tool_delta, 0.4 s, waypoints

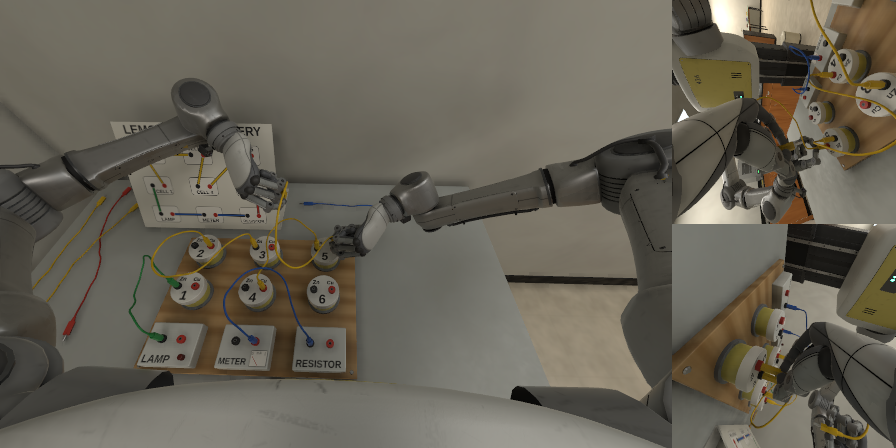R -12 505 317, -89 42 19, -20 1 -98, 0, tips 18 42 122, 20 59 123, 7 47 71, -11 45 62. L -109 389 356, 74 67 8, -11 0 99, 0, tips 18 -41 122, 20 -63 124, 7 -49 68, -11 -47 60. Base. Camera 616, 0 81 59, 100 0 0

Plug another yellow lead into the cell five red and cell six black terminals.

R510499507500501500500t500506499i500496499m500501500r500500501 L500501500500500500501t505490497i501513493m500500500r500500500 B500500500
